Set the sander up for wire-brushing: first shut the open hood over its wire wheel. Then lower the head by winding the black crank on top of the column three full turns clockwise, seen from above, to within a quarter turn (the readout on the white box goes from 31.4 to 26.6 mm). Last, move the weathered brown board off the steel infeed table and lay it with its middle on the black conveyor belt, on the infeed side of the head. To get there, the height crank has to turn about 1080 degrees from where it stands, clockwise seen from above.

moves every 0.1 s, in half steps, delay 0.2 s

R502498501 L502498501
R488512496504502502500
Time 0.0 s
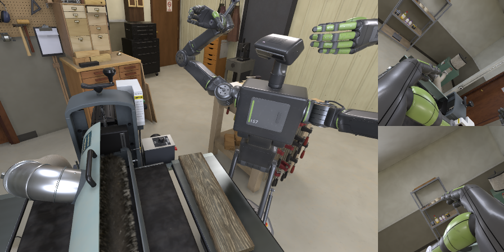C532 R518514457495514401409458498096t515488623i521606624m504606625r487607622l472604602e498569539 L589513396418510556556494583096t515512623i521394624m504394625r487393622l472396602e672575370

R469534491511504505500
R447554485515508510500
R435564483519510512500
R429570480521510513500
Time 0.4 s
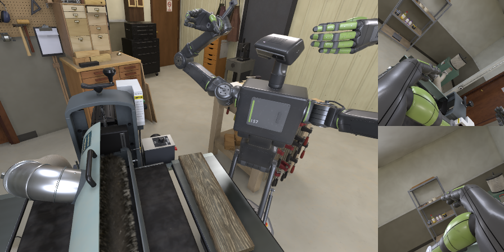C532 R513519455493519402410456498096t515488623i521606624m504606625r487607622l472604602e496572538 L589513396418510556556494583096t515512623i521394624m504394625r487393622l472396602e672575370

R428570478521510513500 L501500498
R431568477521510513500
R432568475521512513500
R431566472522512513500
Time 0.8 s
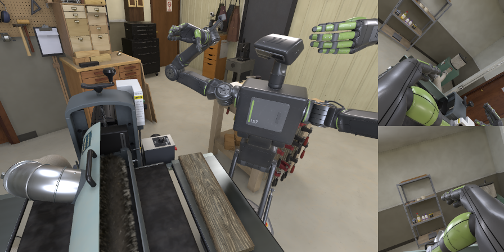C532 R497535451483532407415448498096t515488623i521606624m504606625r487607622l472604602e484585529 L589513396418510556556494583096t515512623i521394624m504394625r487393622l472396602e672575370

R430566469522510513500
R429564467521510513500e481584430 L502498501
R431562463521512513500e492580445
R430558461521512513500e502572465
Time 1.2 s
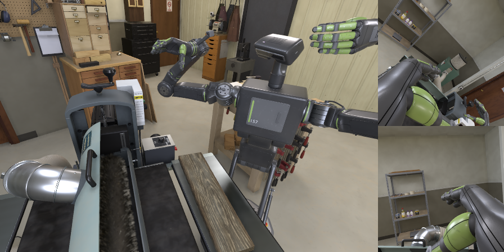C532 R481551445473544414419441495096t515488623i521606624m504606625r487607622l472604602e475603513 L589513396418510556556494583096t515512623i521394624m504394625r487393622l472396602e672575370

R430556456521510513500
R432554452521510513500
R434550444520512514500
R439548434521512513500
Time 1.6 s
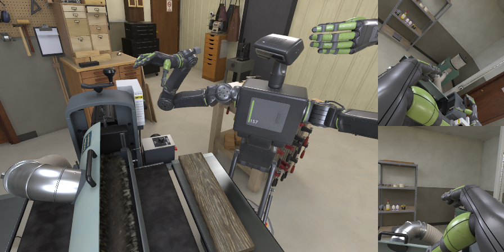C532 R464565436462554425424435491096t515488623i521606624m504606625r487607622l472604602e475619504 L588513396418510556556494583096t515512623i521394624m504394625r487393622l472396602e672575370

R448546425520510510500
R459540426520510505500
R471532434517508502500e487452487
R477526439514508498500e487486446
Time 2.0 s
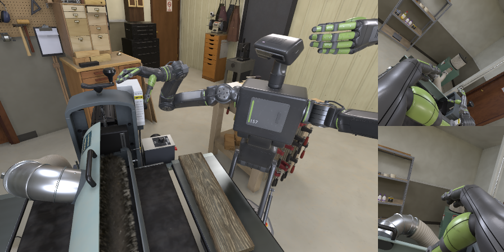C532 R450576422452562438429431486096t515488623i521606624m504606625r487607622l472604602e476621505 L588513396418510556556494583096t515512623i521394624m504394625r487393622l472396602e672575370

R480526428516508495500e489512401
R482530411521508495500e496516379
R486532399524508496500e505510375
R491532397523510498500e514502379
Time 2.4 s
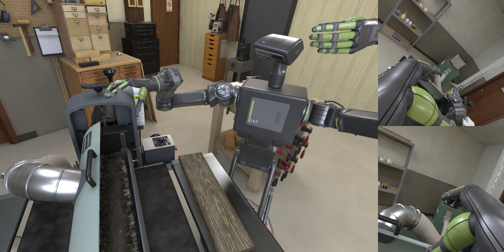C532 R444584407450571450427435481096t515488623i521606624m504606625r487607622l472604602e473616494 L588513396418510556556494583096t515512623i521394624m504394625r487393622l472396602e672575370

R496528397521510497500e521494383
R499528399522510496500e528488391
R502526403522508496500
R503524405521508497500
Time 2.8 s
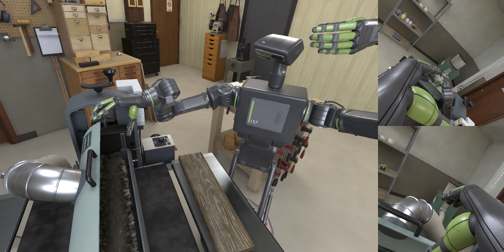C532 R442592384450580467423441475096t515488623i521606624m504606625r487607622l472604602e476617468 L588513396418510556556494583096t515512623i521394624m504394625r487393622l472396602e672575370

R503522419514506498500
R503518436505504498500
R500510464
R499504488
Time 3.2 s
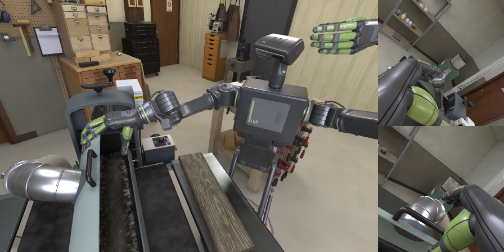C532 R443598365450585482420447471096t515488623i521606624m504606625r487607622l472604602e484612447 L589513395418510556556494583096t515512623i521394624m504394625r487393622l472396602e673575370

hold
hold
R500498504500500500500
hold
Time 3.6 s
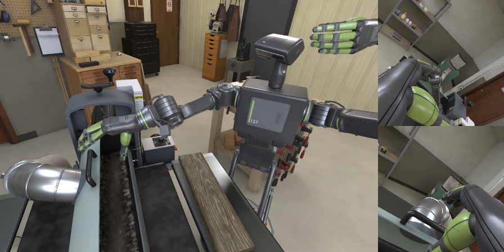C532 R443599362450585482420447471096t515488623i521606624m504606625r487607622l472604602e486612443 L589513396418510556556494583096t515512623i521394624m504394625r487393622l472396602e673575370

R502498501e496492503
Re490482511
Re485470517
R500498504e484464519
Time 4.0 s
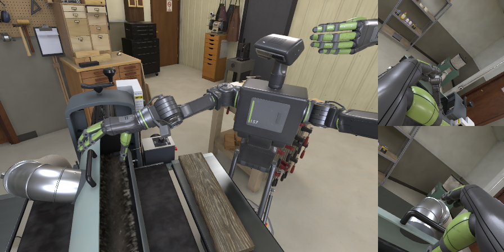C532 R443600362450585482420447471096t515488623i521606624m504606625r487607622l472604602e486611444 L589513396418510556556494583096t515512623i521394624m504394625r487393622l472396602e672575370

Re485464521
Re487462516
Re488466514
R501498503e493462514 Le503500499
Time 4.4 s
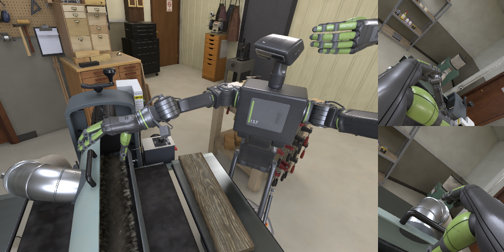C532 R442600362450585482420447471096t515488623i521606624m504606625r487607622l472604602e482604448 L589513396418510556556494583096t515512623i521394624m504394625r487393622l472396602e672575370

Re496468509
hold
hold
hold
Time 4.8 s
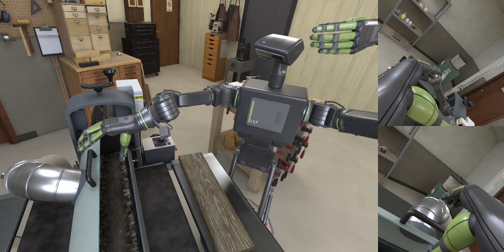C532 R443600362450585482420447471096t515488623i521606624m504606625r487607622l472604602e480596451 L589513396418510556556494583096t515512623i521394624m504394625r487393622l472396602e673575370

hold
R491514500
R482532496
R476550495
R479560494
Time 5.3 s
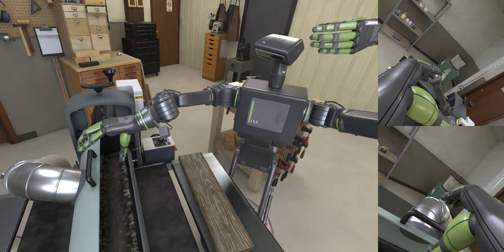C532 R442601361450585482420447471096t515488623i521606624m504606625r487607622l472604602e480597451 L589513396418510556556494583096t515512623i521394624m504394625r487393622l472396602e673575370

R488558496500500500500
R500548500
R514534507e497512505
R527522513498500504500
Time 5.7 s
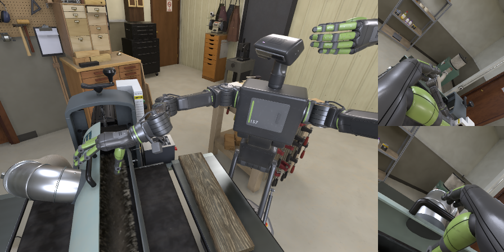C532 R437613360450585482420447471096t515488623i521606624m504606625r487607622l472604602e480603452 L589513396418510556556494583096t515512623i521394624m504394625r487393622l472396602e673575370

R538518517497500505500
R549528518498500508500
R562540520499500511500i499489504
R567550522498500513500i499487505
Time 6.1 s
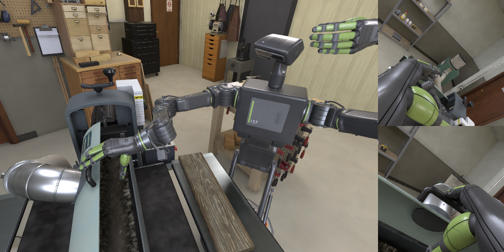C532 R441618362448583481422445472096t515488623i522614621m504606625r488608621l472605602e479605455 L588513396418510556556494583096t515512623i521394624m504394625r487393622l472396602e673575370

R567560522496500512500i499485506r500496501
R563568521496500512500i499484506
R557576520498500513500i499482507r500494502e506536501
R550584516498498513500i499480507m500498500e509534496
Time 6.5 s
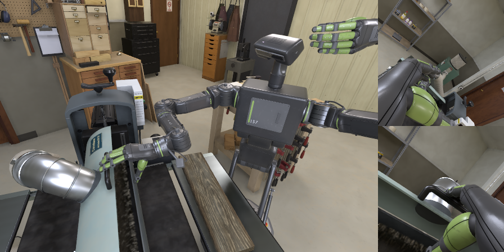C532 R452626366440577478427436474096t515488623i522615620m504608625r487610620l472605602e478611457 L589513396418510556556494583096t515512623i521394624m504394625r487393622l472396602e673575370

R542588514498500513500i499479507r500494502
R532592512499500511500i499480506
R523588507501500507500i500482505m500501500
R514580507501500507500m500501500r500501500
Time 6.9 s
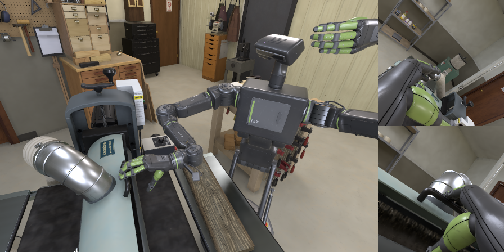C532 R463639369431568474436427478096t515488623i521609623m504606625r487606622l472605602e480618458 L589513396418510556556494583096t515512623i521394624m504394625r487393622l472396602e673575370

R507570504502500505500r500503499
R503558504501500503500r500503499
R501542503501500503500i501491502
R503530504501500503500i501494502e507508495 L502498505
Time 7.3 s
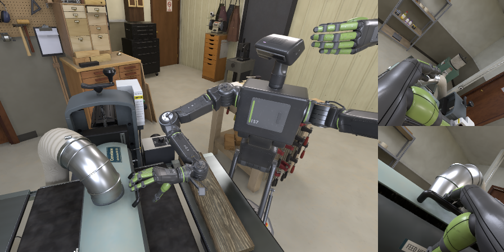C532 R467653371426562473442421479096t515488623i520601626m504606625r487605622l472605602e483627456 L589513396418510556556494583096t515512623i521394624m504394625r487393622l472396602e672575370

R503526504i501491502
hold
Ri500486504
hold
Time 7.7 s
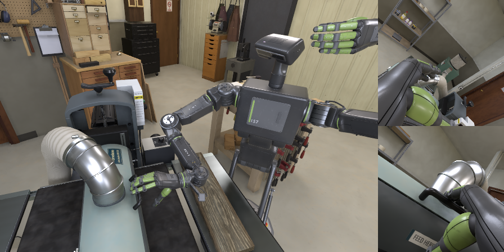C532 R467657371424559472444419481096t515488623i521608623m504606625r487606622l472605602e484629456 L589513396418510556556494583096t515512623i521394624m504394625r487393622l472396602e673575370

Ri500484505
hold
R499514502i500482505
Ri500496502
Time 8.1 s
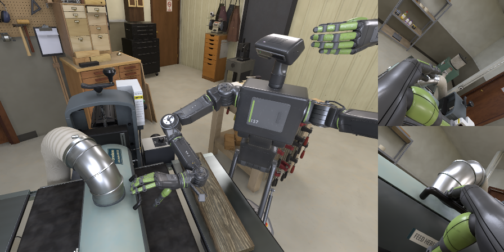C532 R467658371424559472444419481096t515488623i521610623m504606625r487606622l472605602e484629456 L589513396418510556556494583096t515512623i521394624m504394625r487393622l472396602e673575370

Rt500496498i500501499m500502499r500501500
Rt500488494i500509494m500509495r500506497l500502499
Rt499481489i500512491m500515490r500512493l500505497
Rt499481487i500514489m500516489r500520486l499512490
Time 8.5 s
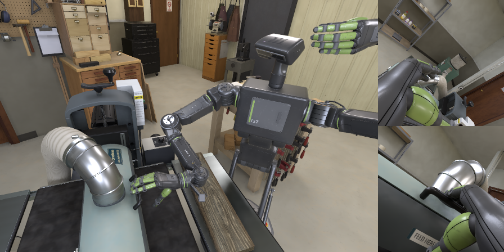C532 R467658371424559472444419481096t515487623i521614621m504607625r487607622l472605602e484629456 L589513396418510556556494583096t515512623i521394624m504394625r487393622l472396602e673575370

Rt499487489i500510490m500515489r501514489l498517484
Rt501494493m500510492
Rt501498497i500502497r500506495
Rl499503496
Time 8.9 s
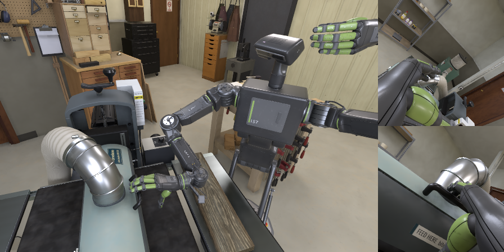C532 R467660371425560473443420479096t514466609i521628610m504625613r487625610l471616594e484629456 L589513395418510556556494583096t515512623i521394624m504394625r487393622l472396602e673575370

hold
hold
R506478519501500498500
R511456537502502496500
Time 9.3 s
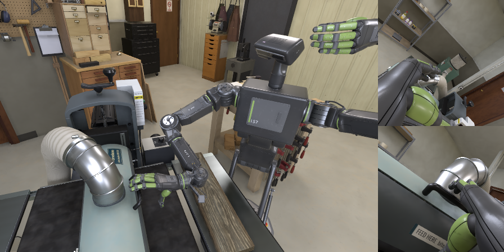C532 R467660371425560473443420479096t515464607i521630607m504630608r488631605l470624585e484629456 L589513396418510556556494583096t515512623i521394624m504394625r487393622l472396602e673575370

R512434553503502495500
R512422562505502494500i500499500r500499500
R504414567505502494500e469452545
R494410566504502493500
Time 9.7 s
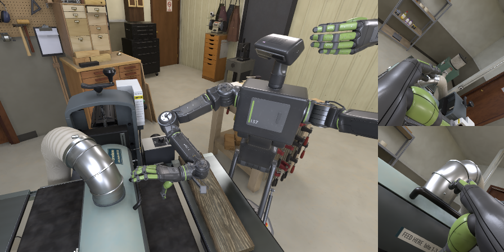C532 R469652377427563474441422479096t515464607i521630607m504630608r488631605l470623586e481626461 L589513396418510556556494583096t515512623i521394624m504394625r487393622l472396602e673575370

R484408563504504491500
R475408559506504492500t500501501
R465410556505504494500i500500501m500499501
R457412554503504495500
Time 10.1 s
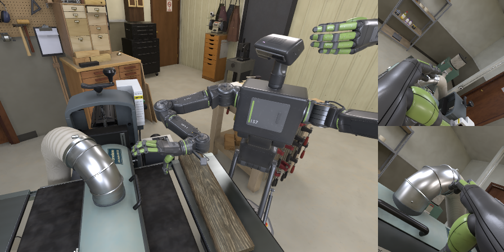C532 R468633391430568477436426477096t515464607i521629607m504630608r488630605l470623586e474616472 L589513396418510556556494583096t515512623i521394624m504394625r487393622l472396602e673575370

R451412549503506495500e490454555
R445414546503506495500
R444414546503506495500
R442416545503508495500i500499500r500500501l500501499
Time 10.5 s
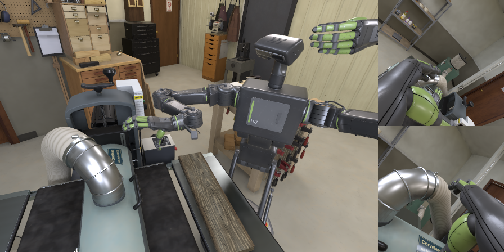C532 R459614403433572482432430477096t515465607i521629608m504630609r488630605l470623586e471606484 L589513396418510556556494583096t515512623i521394624m504394625r487393622l472396602e673575370

R442414545502508496500
R444416546502508496500
R444414546502506496500
R443414547502506496500
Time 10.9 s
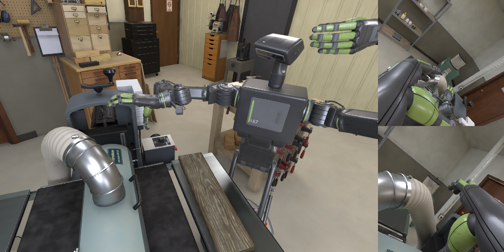C532 R446596412435575487428434479096t515465607i521628608m504630609r488630605l470624585e471600494 L589513396418510556556494583096t515512623i521394624m504394625r487393622l472396602e673575370

R442416549502508496500
R441420551504508497500i500501499r500499500
R442422554504506497500i500500501m500499501e503476504
R442424558502506496500
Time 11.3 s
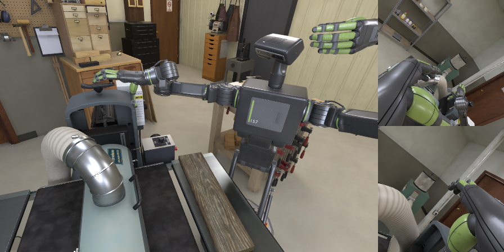C532 R432578422437578491424437482096t515465608i521628608m504630609r488630606l470624585e472596497 L589513396418510556556494583096t515512623i521394624m504394625r487393622l472396602e673575370

R442428563502508496500i500499501
R440434566502508496500t500501501i500499501r500500501l500499501
R439442572502508496500
R441452578502506496500
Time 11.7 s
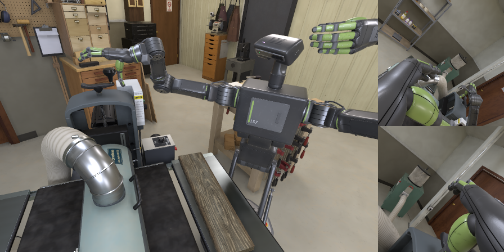C532 R419563435440580496421441484096t515465608i521628609m504629610r488629606l470624585e472591496 L589513396418510556556494583096t515512623i521394624m504394625r487393622l472396602e673575370

R441460582504506497500
R443466588503506499500
R445476591500504500500
R449490593m500499501r500499500e504498531
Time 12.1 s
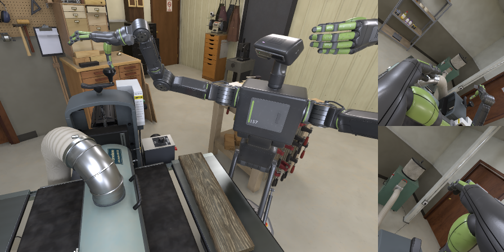C532 R405553451444583501418444487096t515466608i521628609m504629610r488629607l470623586e473587496 L588513396418510556556494583096t515512623i521394624m504394625r487393622l472396602e673575370

R459524582e505520552
R472558564e505538565
R490578533e511546572
R507578504500500500500
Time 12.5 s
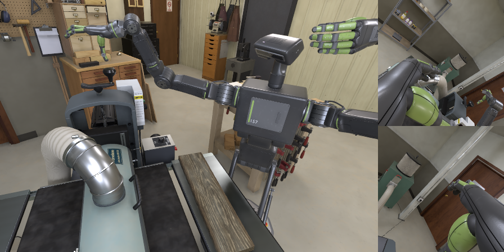C532 R394552470444583502418445488096t516466608i521627609m504628611r488628607l470623586e473587503 L589513396418510556556494583096t515512623i521394624m504394625r487393622l472396602e673575370

R523556485
R533528479
R525508486
hold
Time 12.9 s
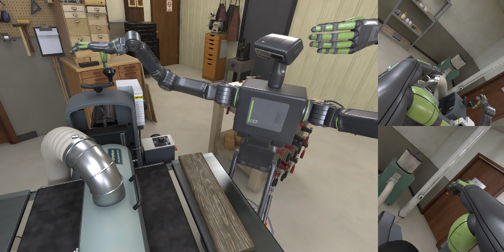C532 R393568474444583502418444488096t516466608i521627610m504628611r488628607l470623586e476595516 L588513396418510556556494583096t515512623i521394624m504394625r487393622l472396602e673575370

R502496501
hold
R506496496 L501500503t500499500i500501500r500501500l500501500
R525496468 L499508502507502499500t500494502i500503501m500502500
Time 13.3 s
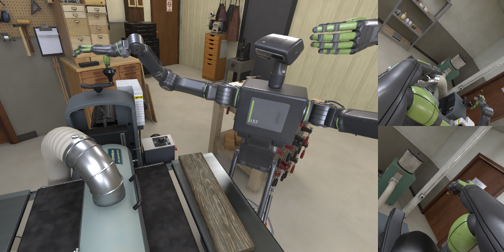C532 R396569471444583502418444488096t516466608i521627610m504628611r488628607l470623586e477596517 L589513396418510556556494583096t515512623i521394624m504394625r487393622l472396602e673575370

R539494430 L493518501515506501500t500498501i500502501r500502500l500501501
R525492401t501500500 L489524499520508501500m500502500r500502500l500502502
R494494387 L486530497525508499500t500501500i500501500m500502500r500503500
R453496398t503502501 L483532498525508499500t500499500l500501501
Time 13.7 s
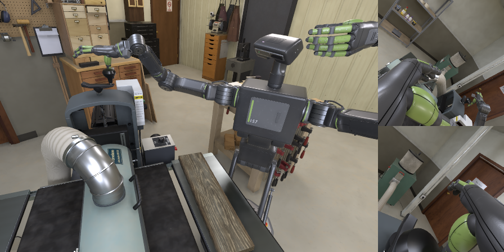C532 R400569465444583502418445488096t513466608i521627610m504628611r488628607l470623586e476595514 L587515397419507558558490581096t515509624i521396625m504395625r487394622l472397602e672577369

R420496422t504502501e488472407 L480530499525508499500m500501500r500502500l500500501
R402494464e497468422 L483530503526508497500t500493502i500499500m500502500
R395492508t504502502e502466438 L485530504528508498500t500498500i500498499m500503500r500502500
R410494555t502503502 L487530504527508500500t500494501m500501500
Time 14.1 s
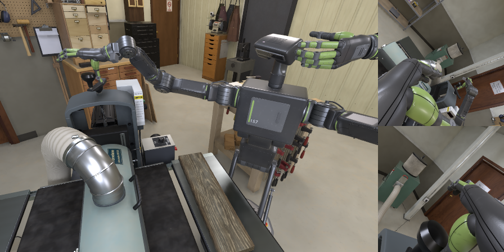C532 R391569445445583502417445487096t513465607i521627610m504628611r488628607l470623586e472591496 L583521396423496563562475574094t515508624i521401626m504397625r488398622l472399604e672583368

R433496589t500503502 L487528504525506499500t500487502i500503501m500503501r500502500l500501500
R471498611t499503502 L487528503526506497500t500499500i500501500m500501500
R511500615t498502502 L487526503526506497500t500493501i500505501m500504500r500502500
R555500599t497500501 L488526501526506497500t500507498i500500499m500502499r500502500l499498499
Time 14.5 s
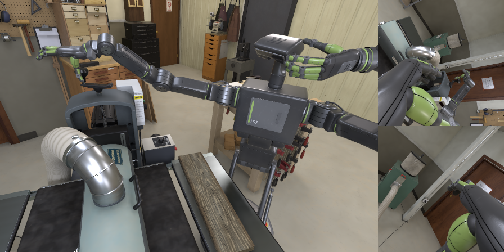C532 R372569452445583502417446487096t519466609i521627610m504628611r488628607l470623586e473585488 L579528396426484565565460564086t515501626i521400626m504399625r488399622l472401605e671589366

R589498572t496499499 L491526500528506498500t500504499i500496498m500503500r500503500l499498499
R612498527t496497498 L493528496528506498500m500501500
R615498484t497497497 L494528495527506500500t500500499m500502500r500502500l500499500
R598498442t499496497 L492528494527506500500
